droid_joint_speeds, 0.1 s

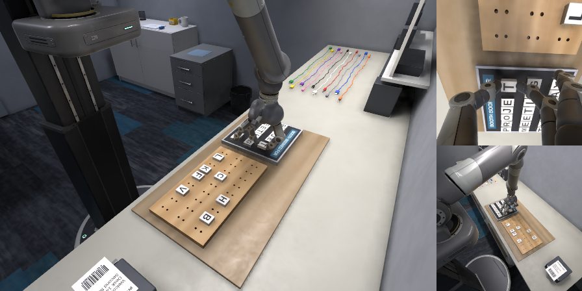R joints -1 73 26 90 -57 33 -125, 576 216 844, -2 6 -100, -99 16 3, 28, tips 0 -28 176, 30 97 176, 0 24 178, -30 95 176. Torso joints 977. Camera 755 -492 1373, -36 71 -60, 90 44 -2

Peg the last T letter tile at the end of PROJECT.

[-0.02, 0.06, -0.02, -0.04, -0.01, -0.02, 0.02, 0.91, 0.000, 0.000, 0.000, 0.000, 0.000, 0.000, 0.000, 0.000, 0.000, 0.000, 0.000, 0.000, 0.000]
